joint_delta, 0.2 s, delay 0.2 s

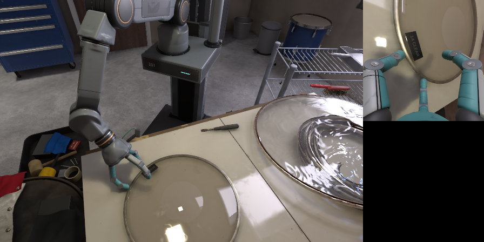R joints 0 68 78 42 55 -86, 653 150 31, 4 61 -79, 89 33 30, 86, tips 0 -51 147, 45 25 146, -44 26 147. Torso joints 515. Camera 932 424 655, -65 -28 -71, -40 91 1

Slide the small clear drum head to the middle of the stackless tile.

R500495506502500498499t500500500i500501500m500500500
